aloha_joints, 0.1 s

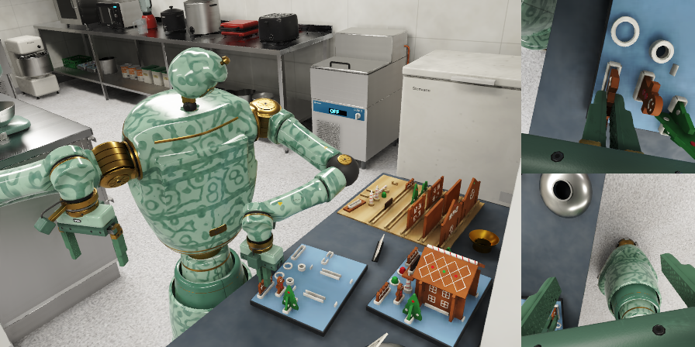R joints 152 80 -117 126 158 -131 144, 361 -361 322, 0 0 -100, -76 -65 0, 110. L joints 83 17 -96 110 103 -103 60, 385 19 58, 0 0 -100, 92 40 0, 6. Torso joints 258. Base. Camera 1183 -416 871, -77 44 -47, 53 84 -9
[1.455, 0.299, -1.678, 1.920, 1.790, -1.805, 1.053, 0.05, 2.655, 1.391, -2.038, 2.201, 2.766, -2.285, 2.511, 1.00, 0.258, 0.000, 0.000, 0.000]

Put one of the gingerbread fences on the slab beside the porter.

[1.444, 0.300, -1.682, 1.916, 1.775, -1.799, 1.048, 0.05, 2.655, 1.391, -2.038, 2.201, 2.766, -2.285, 2.511, 1.00, 0.258, 0.000, 0.000, 0.000]
